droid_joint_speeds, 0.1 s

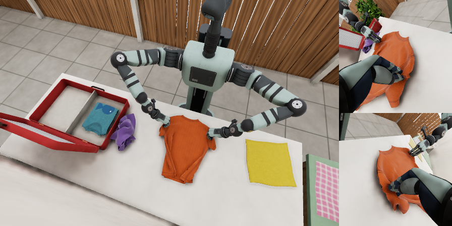R joints 119 51 35 124 21 -16 -115, 359 -148 33, 0 1 -100, -4 100 1, 0, tips 11 40 104, 18 38 104, 1 43 107, -11 38 102. L joints 110 62 49 128 33 -10 -115, 345 158 32, 0 0 -100, -5 100 0, 0, tips 13 -32 106, 21 -43 106, 3 -43 105, -11 -38 103. Torso joints 688. Base. Camera 826 46 1082, -46 -16 -87, -33 94 0

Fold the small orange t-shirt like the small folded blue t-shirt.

[0.23, 0.12, -0.04, 0.09, 0.12, -0.11, 0.03, 1.00, 0.000, 0.000, 0.000, 0.000, 0.000, 0.000, 0.001, -0.016, -0.008, 0.000, 0.000, 0.000, 0.18, 0.09, 0.02, 0.08, 0.12, -0.10, 0.08, 1.00, 0.000, 0.000, 0.000, 0.000, 0.000, 0.000, 0.000, 0.000, 0.000, 0.000, 0.000, 0.000, 0.000, 0.000, 0.000, 0.00]
